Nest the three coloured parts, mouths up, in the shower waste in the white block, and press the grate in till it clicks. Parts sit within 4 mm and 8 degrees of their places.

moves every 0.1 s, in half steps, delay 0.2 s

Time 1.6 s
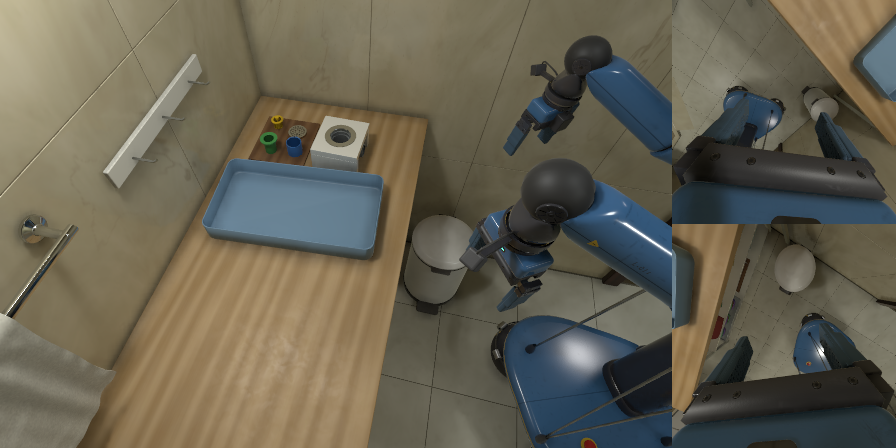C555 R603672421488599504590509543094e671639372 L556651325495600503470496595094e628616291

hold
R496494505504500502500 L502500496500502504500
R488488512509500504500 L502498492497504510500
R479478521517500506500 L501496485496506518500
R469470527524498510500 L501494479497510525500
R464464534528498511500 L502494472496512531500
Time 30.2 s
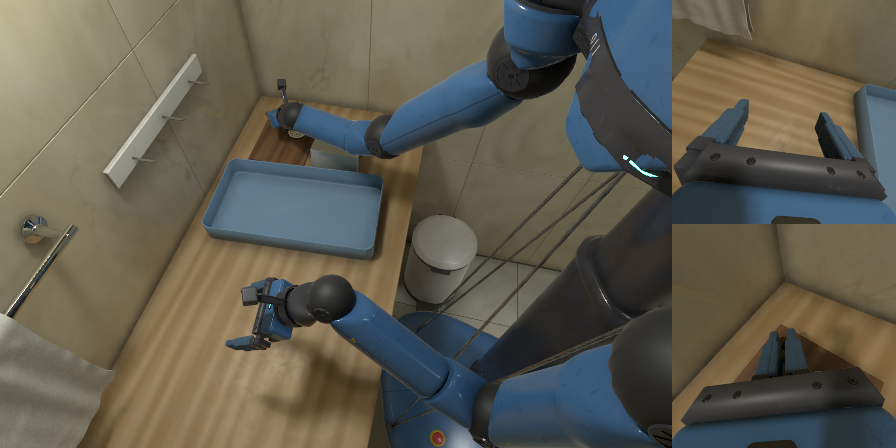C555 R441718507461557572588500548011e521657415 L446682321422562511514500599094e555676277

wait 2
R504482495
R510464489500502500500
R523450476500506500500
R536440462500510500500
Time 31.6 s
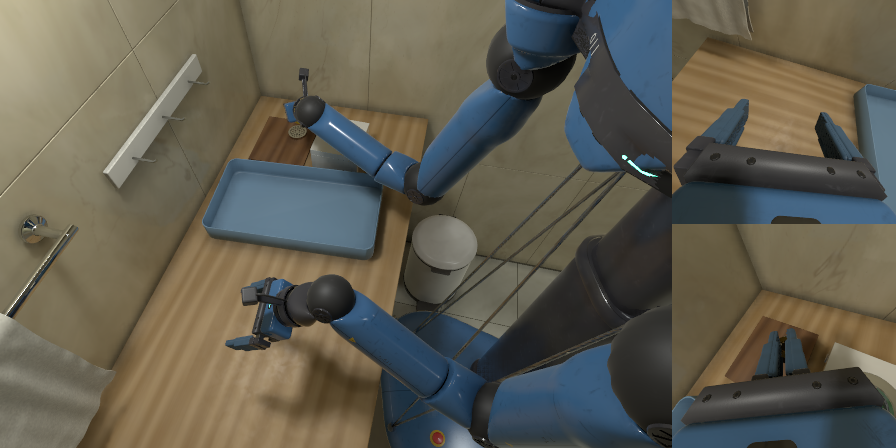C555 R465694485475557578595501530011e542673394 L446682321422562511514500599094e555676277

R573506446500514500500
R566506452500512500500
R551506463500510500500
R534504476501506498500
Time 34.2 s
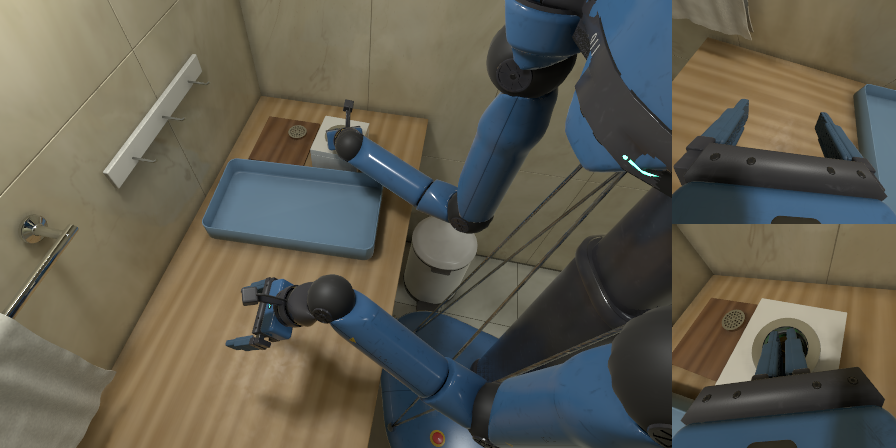C555 R494709474487557581599500516011e564677378 L446682321422562511514500599094e555676277

hold
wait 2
R500480500
R501454498500500500540
R501428498500502500540
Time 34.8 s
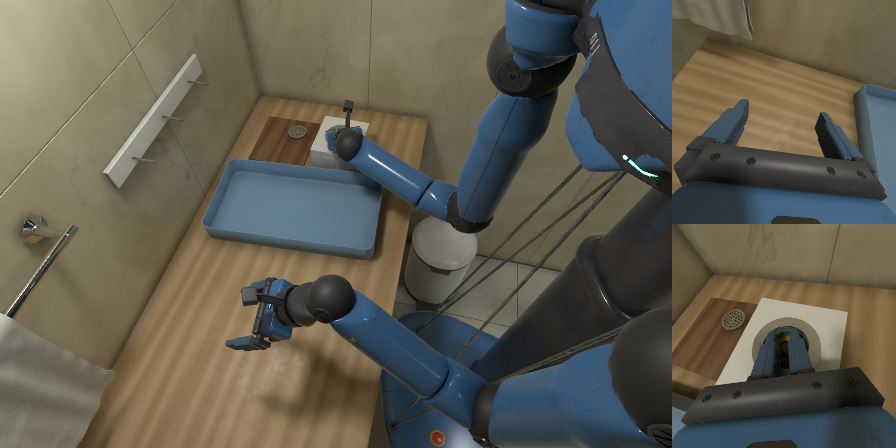C555 R494708474487557581599500516018e564677378 L446682321422562511514500599094e555676277

R496412503499506502540
R480418515497510501540
R461440526498512499540
R440486538501512498540
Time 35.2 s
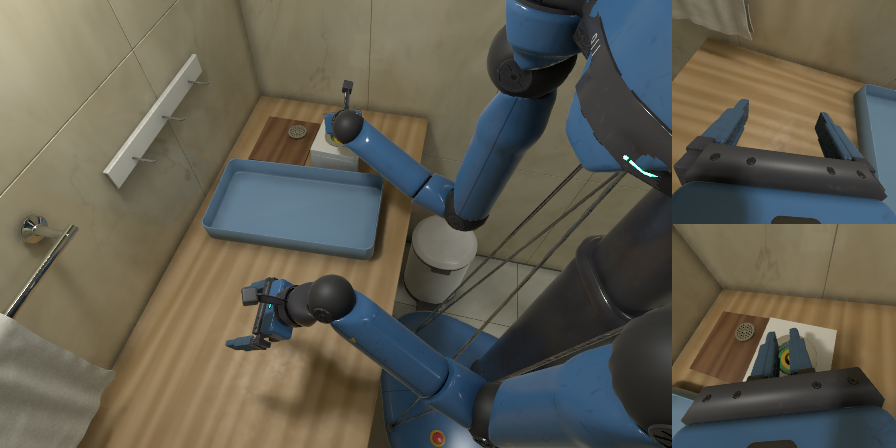C555 R493694474488557581599500514018e562677379 L446682321422562511514500599094e555676277

R424530543500510500534
R421550544500508500500
R425556544500508500500
R429562541497508501500
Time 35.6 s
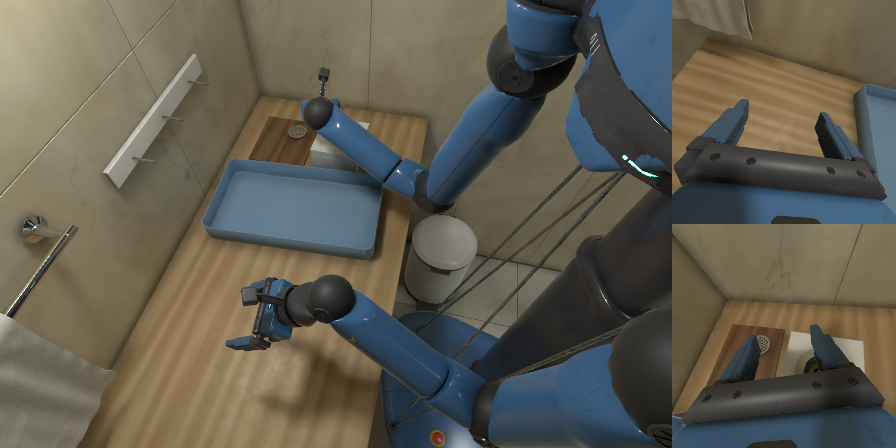C555 R479692483496558581600500504076e547675390 L446682321422562511514500599094e555676277

R433568537497506501500
R445576531500506500500
R458580522500506500500
R477566511499506502500
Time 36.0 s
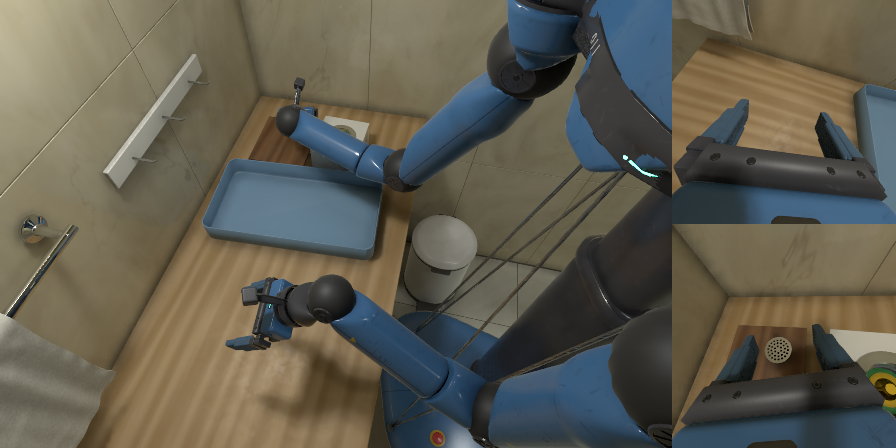C555 R463706492502559581600499498076e531668400 L446682321422562511514500599094e555676277

R492546503
R500526500
hold
hold
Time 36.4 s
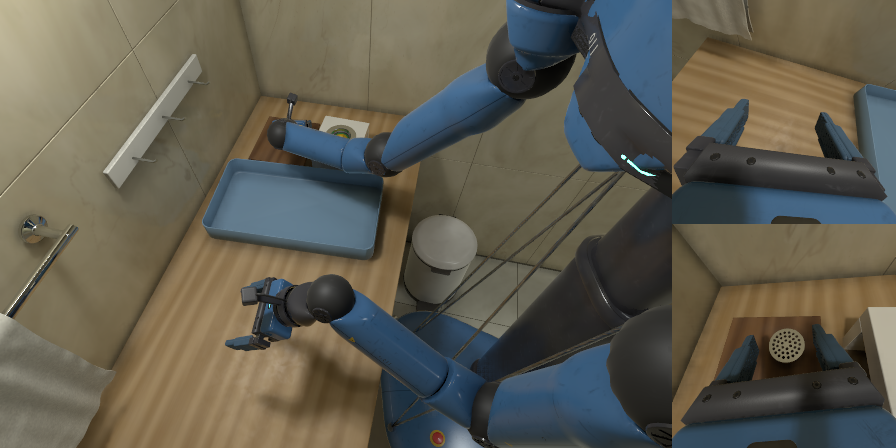C555 R459719495505559581600500494076e521661406 L445682321422562511514500599094e555676277

hold
hold
hold
R500500500
hold
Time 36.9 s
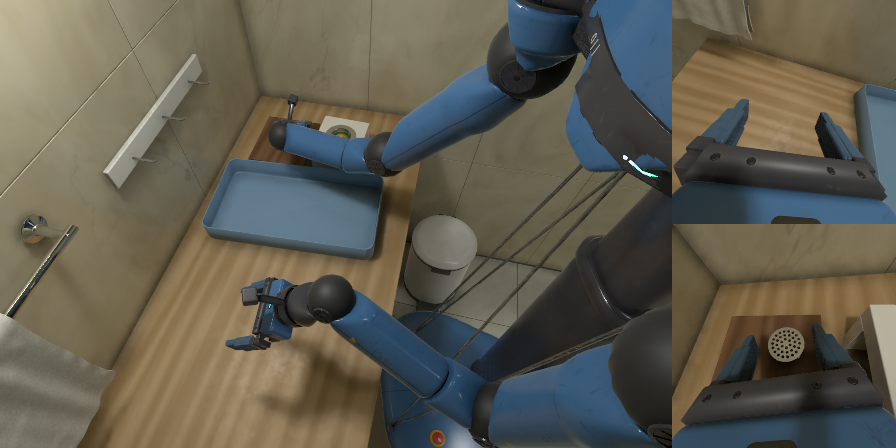C555 R459719495504559581600500495076e521661406 L446682321422562511514500599094e555676277

hold
R499512511
R501522521
R500524518
R499522511500500500477
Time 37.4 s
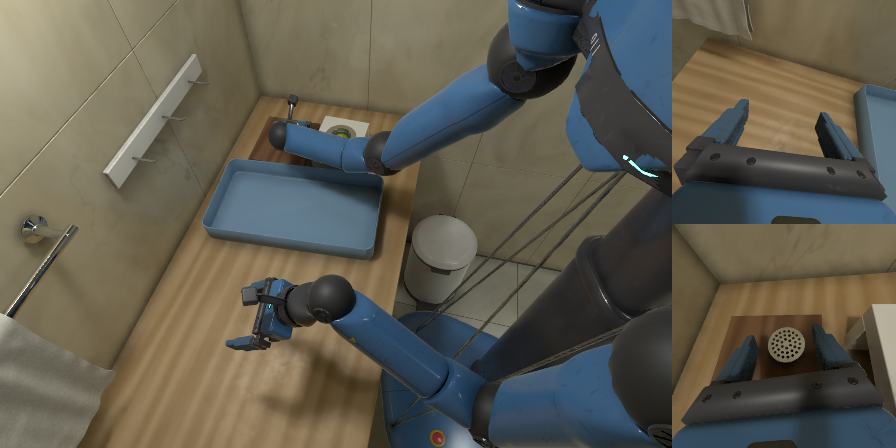C555 R459720495504559581600500495076e520660407 L446682321422562511514500599094e555676277

R501514503
hold
R501500498
hold
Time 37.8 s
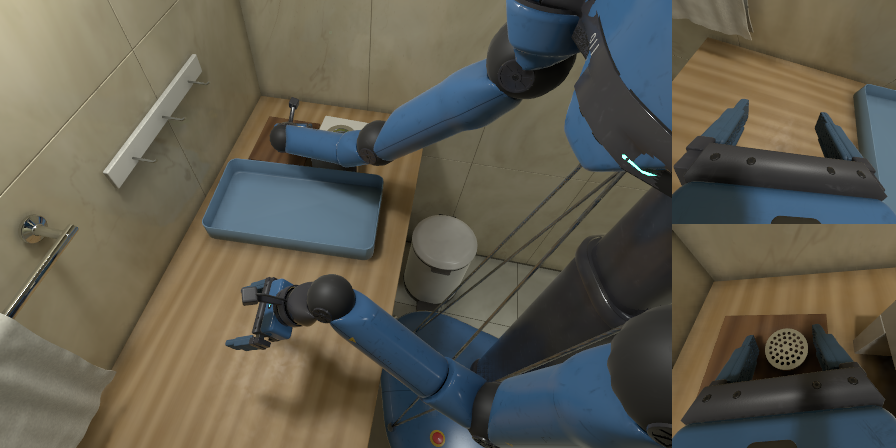C555 R459725498505559581600500494076e517657410 L446682322422562511514500599094e555676277

hold
hold
hold
R500500500500500500494
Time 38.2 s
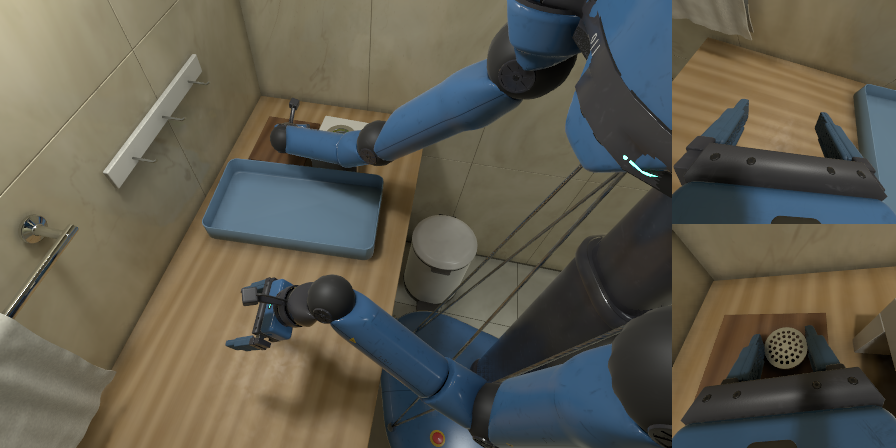C555 R459725498504559581600500494058e517657410 L446682321422562511514500599094e555676277

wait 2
R500478500500502500500
R500454500
R502428501500506500500
R506408496500510500500
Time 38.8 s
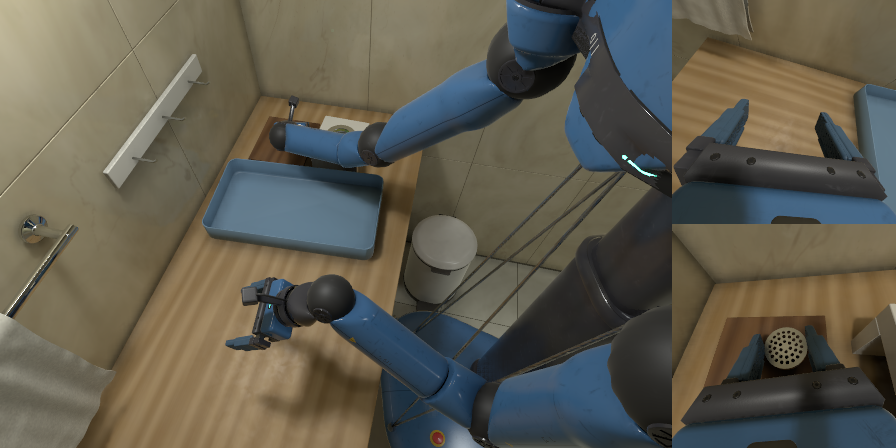C555 R459722498505559581600500494058e517658410 L446682321422562511514500599094e555676277

R519410483500512500500
R534426467500510500500
R547460454501496498500
R554492444501480498500
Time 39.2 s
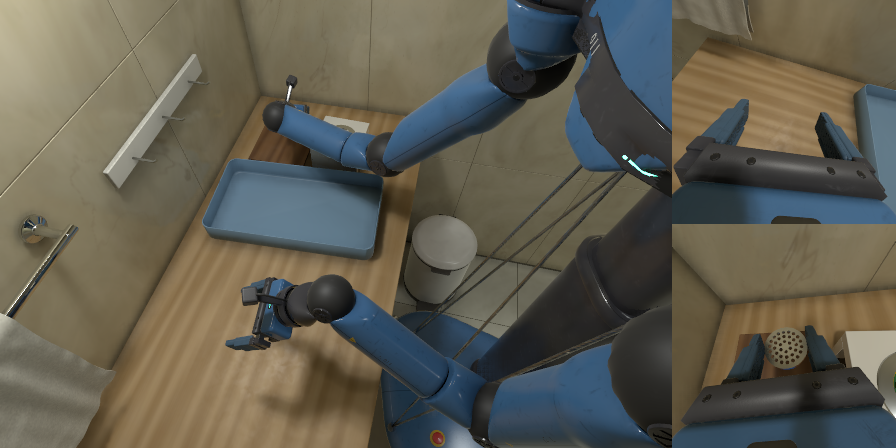C555 R462703495510559580599500487058e522662406 L446682321422562511514500599094e555676277

R562506437502472501500
R567504430502470501500
R569504427501472498500
R563504430501476498500
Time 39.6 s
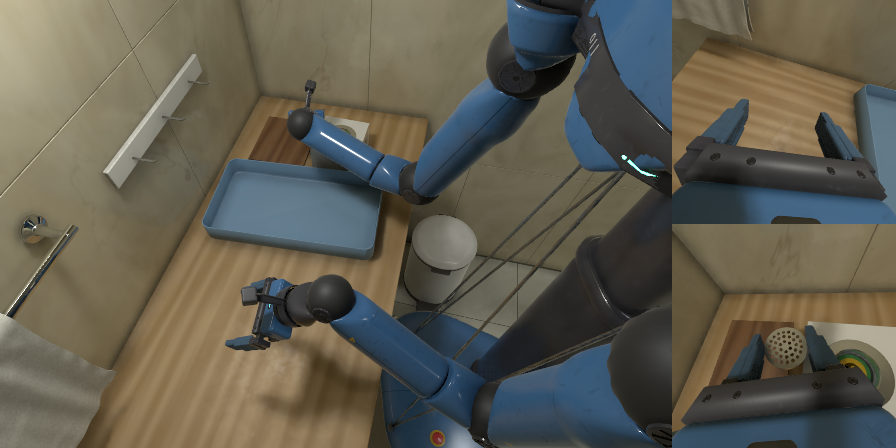C555 R472701484500559581600500500058e539672394 L446682321422562511514500599094e555676277

R548504447500482500500
R532504466500490500500
R516502485500496500500
R504502495
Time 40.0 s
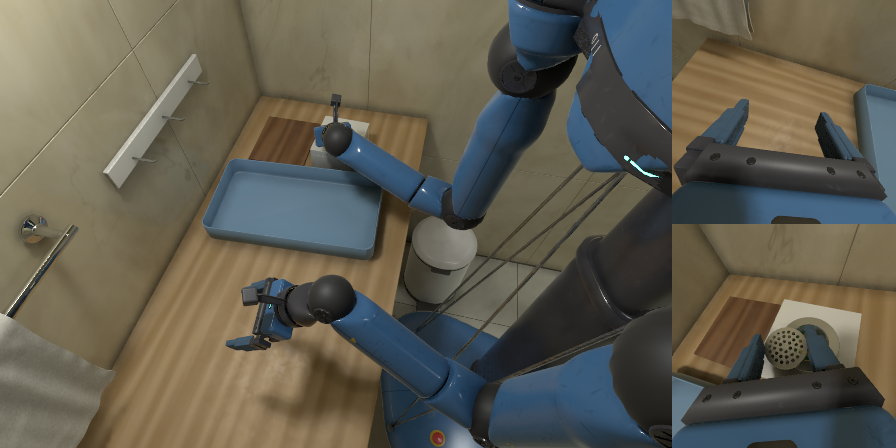C555 R486701469484559579598500519058e561677380 L446682321422562511514500599094e555676277

hold
hold
hold
hold
hold
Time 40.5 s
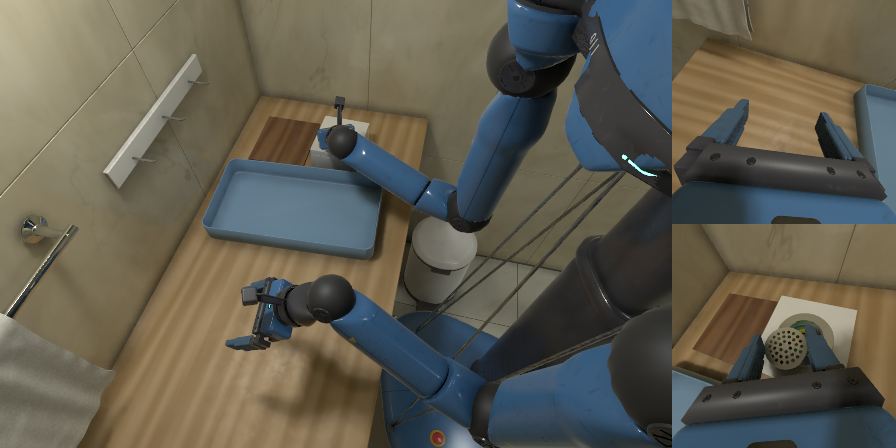C555 R488702468484559579598500520058e564677378 L446682321422562511514500599094e555676277

R510502511
R522506524
R528508529
R527510526
R517512515
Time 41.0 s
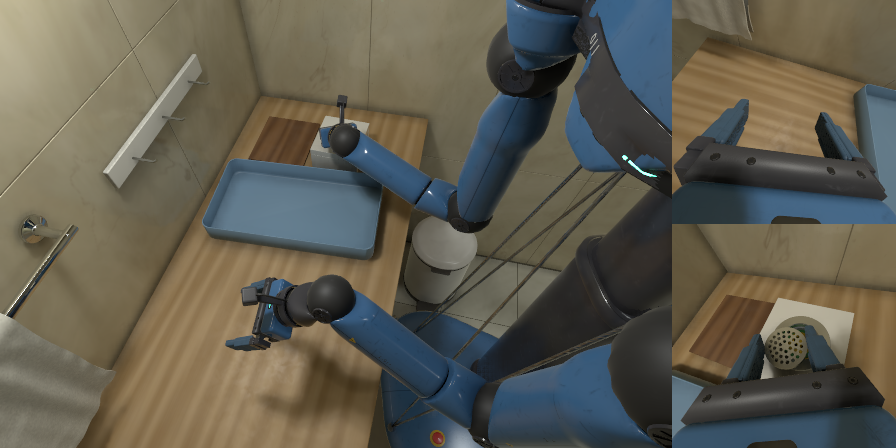C555 R490703470484559579598500520058e564677378 L446682321422562511514500599094e555676277

R506514505500500500510
R502512501500500500507
hold
hold
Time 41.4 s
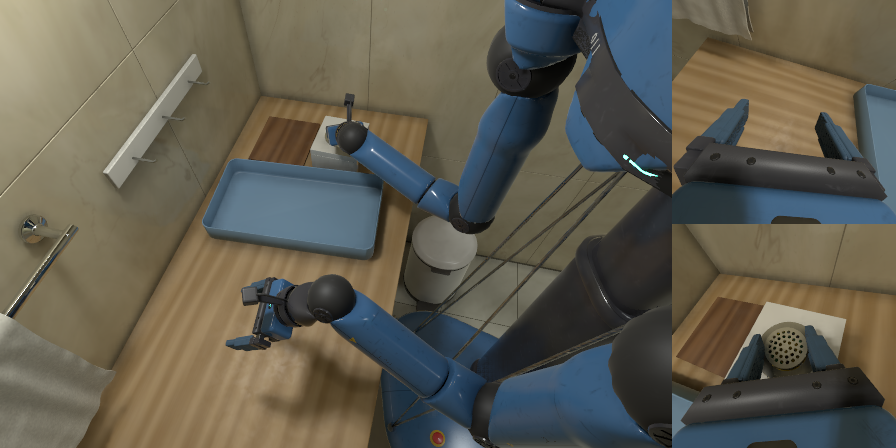C555 R494705474484559579598500520058e565677377 L446682321422562511514500599094e555676277

R500500500
hold
hold
hold
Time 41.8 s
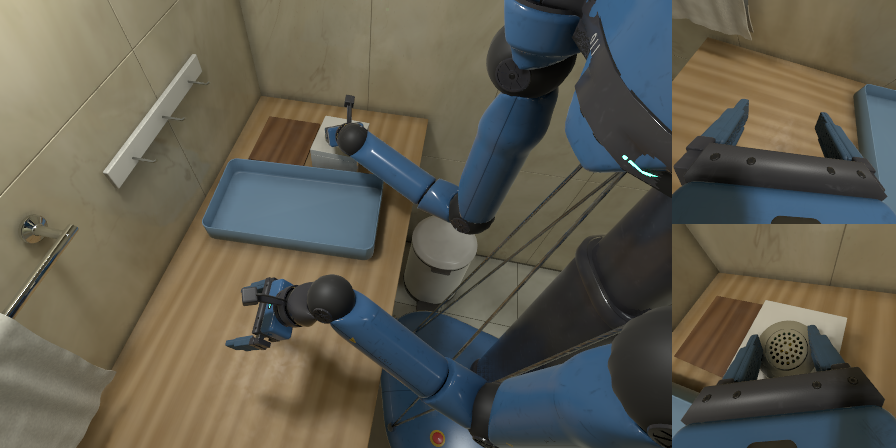C555 R494706474484559579598500520065e565677377 L446682321422562511514500599094e555676277

hold
R501492498
R502484496500500500465
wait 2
R500500500
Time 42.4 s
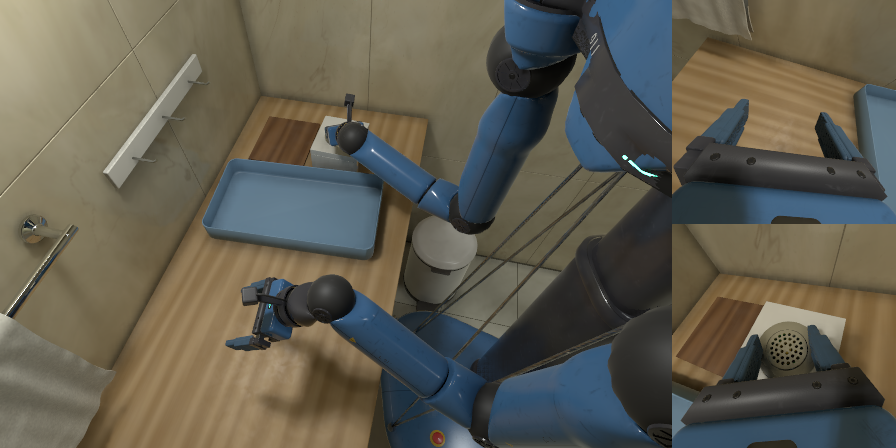C555 R494705474484559579598500520065e565677377 L446682321422562511514500599094e555676277

hold
hold
hold
R500508500
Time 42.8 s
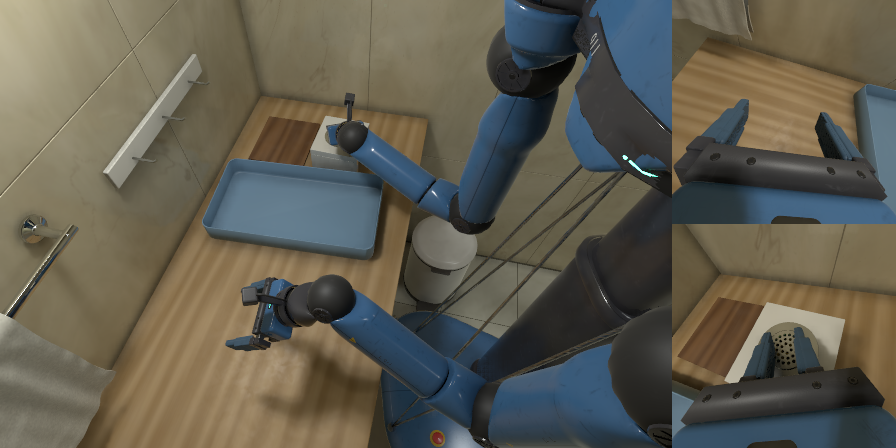C555 R494704474484559579598500520030e565677377 L446682321422562511514500599094e555676277

R500516500
R500518500
R500518500
R503526499
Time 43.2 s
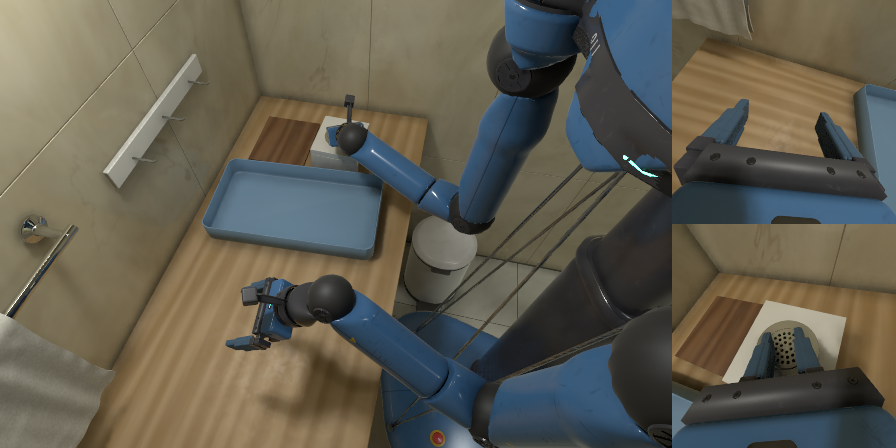C555 R494706474484559579598500520030e565677377 L446682321422562511514500599094e555676277

R503532499
hold
R504532502
hold
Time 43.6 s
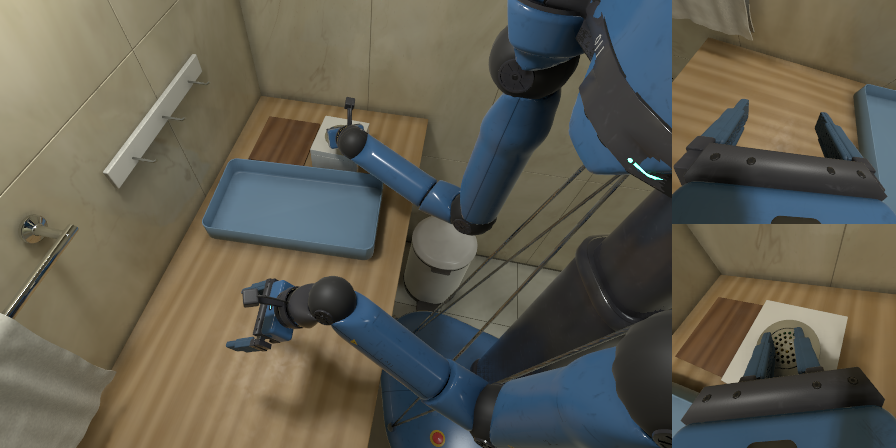C555 R493706474483557581598501520030e565677377 L446682321422561511514499599094e555676277

hold
R504510500
R502486496493500497540
R492452480496500498540
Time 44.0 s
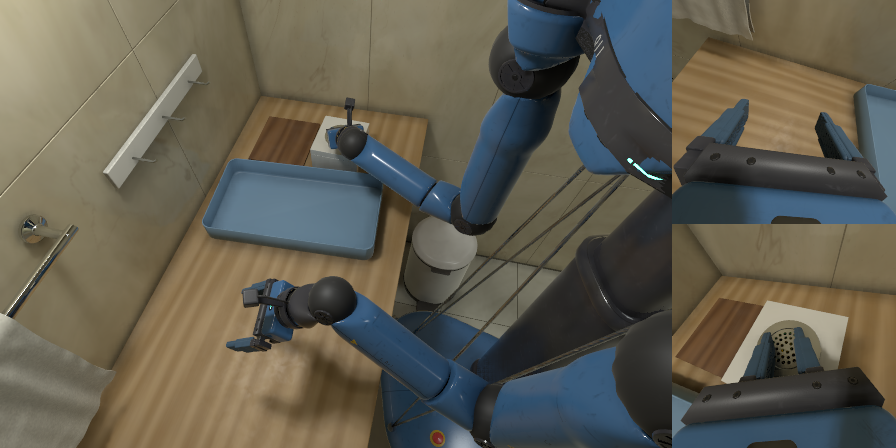C555 R493706474483556581598501520030e565677377 L446682321422561511514499599094e556676277

R483424456500500500540
R481420438500500500540
R482424436499500502540
R484442450499500502540
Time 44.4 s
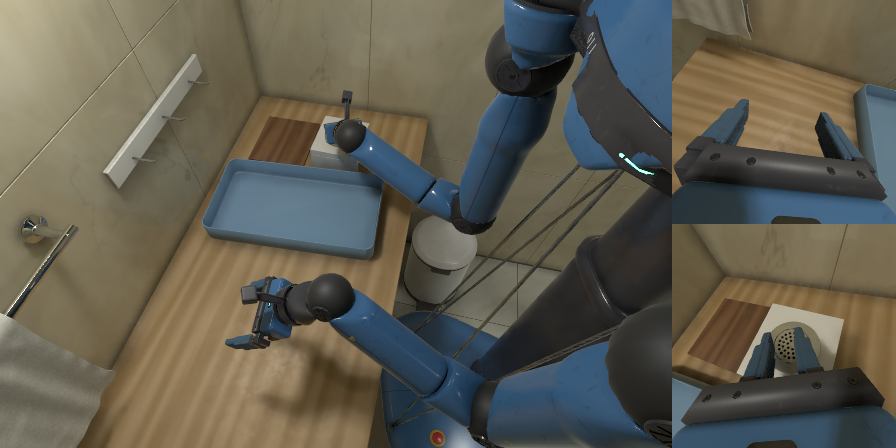C555 R492697469484558579598500520030e566677377 L445682322422562511514500599094e555676277

R488464470498500499540
R493484488
R497496496
hold
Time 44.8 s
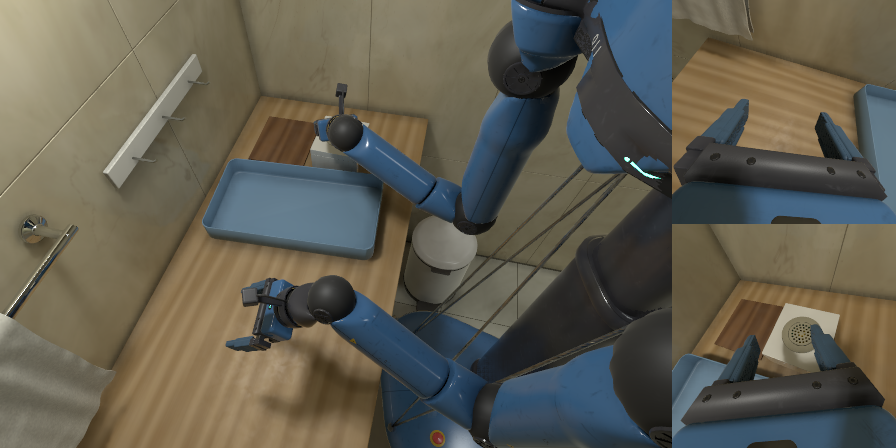C555 R489684457483559579598500521080e565677377 L446682321422562511514500599094e555676277

hold
hold
hold
hold
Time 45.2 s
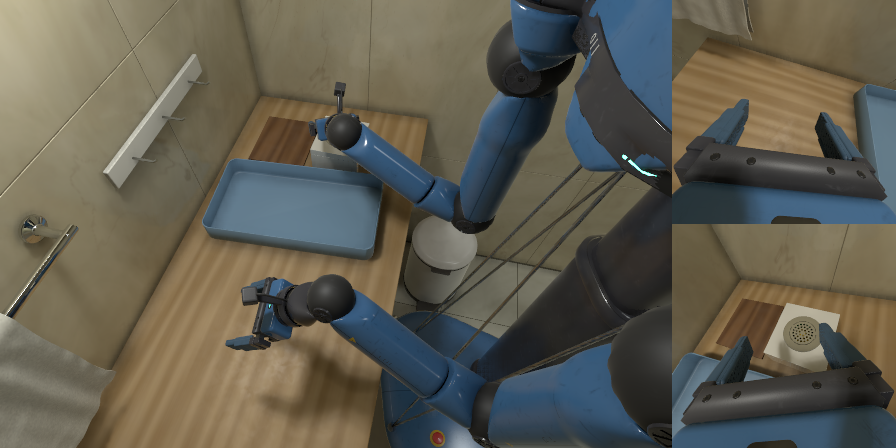C555 R488684457483559579598500521094e565677378 L446682321422562511514500599094e555676277

hold
hold
hold
hold
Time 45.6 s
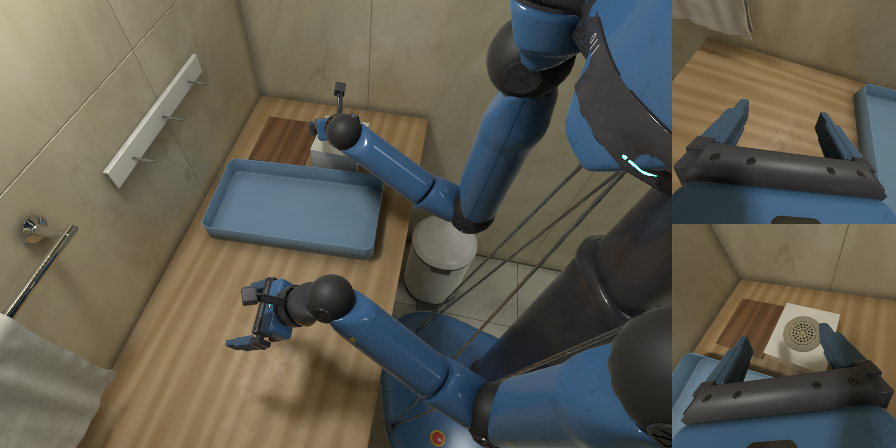C555 R488684457483559579598500521094e565677378 L446682321422562511514500599094e555676277

hold
hold
hold
hold
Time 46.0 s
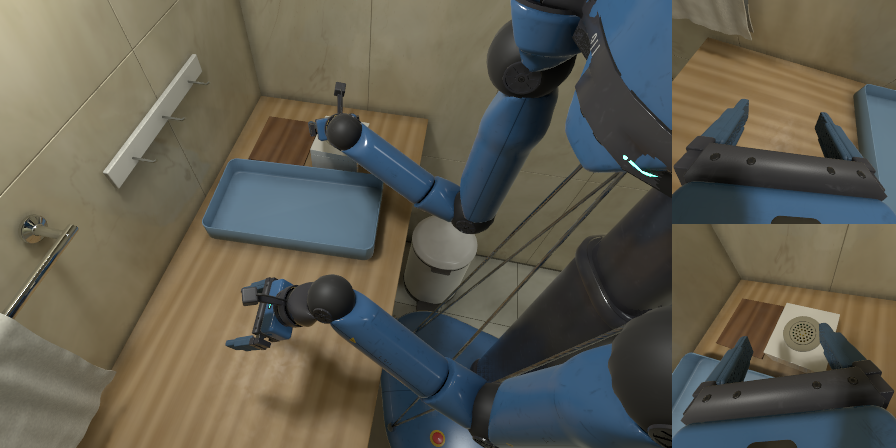C555 R488684457483559579598500521094e565677378 L446682321422562511514500599094e555676277

hold
hold
hold
hold
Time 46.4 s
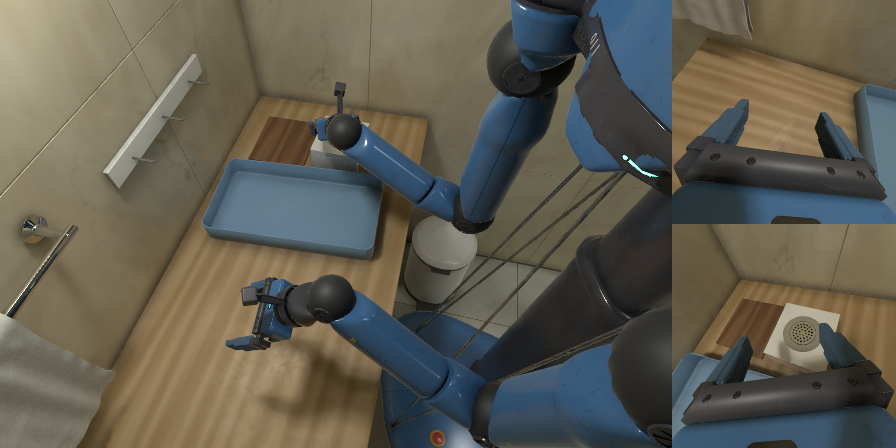C555 R488684457483559579598500521094e565677378 L446682321422562511514500599094e555676277

done
